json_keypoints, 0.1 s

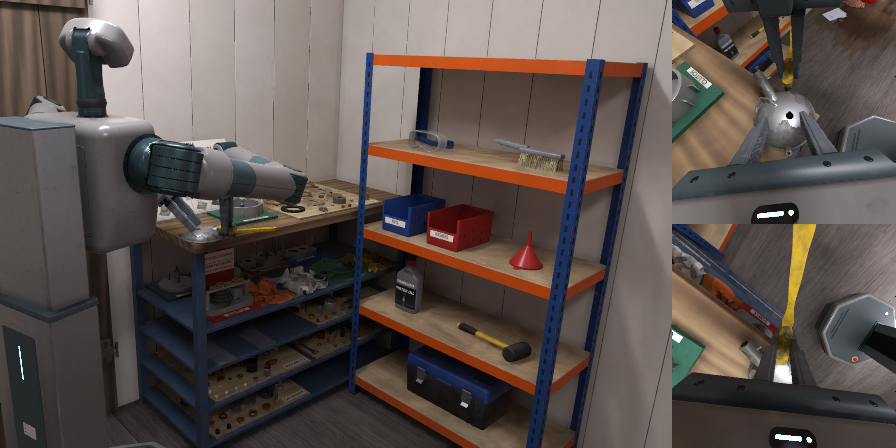R 598 74 904, 1 1 -100, -97 -25 -1, 21. L 562 187 906, 33 -57 -75, -88 -48 -2, 58. Base. Camera -823 -1152 1470, 84 47 -28, 50 -86 4
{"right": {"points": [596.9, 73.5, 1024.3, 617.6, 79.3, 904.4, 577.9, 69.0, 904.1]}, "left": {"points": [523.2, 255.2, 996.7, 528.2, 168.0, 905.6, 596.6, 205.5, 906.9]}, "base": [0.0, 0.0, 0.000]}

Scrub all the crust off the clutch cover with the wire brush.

{"right": {"points": [597.8, 73.3, 1027.6, 607.7, 75.8, 907.6, 588.1, 70.6, 907.6]}, "left": {"points": [524.9, 255.9, 994.6, 527.4, 169.2, 903.0, 595.7, 206.7, 902.5]}}
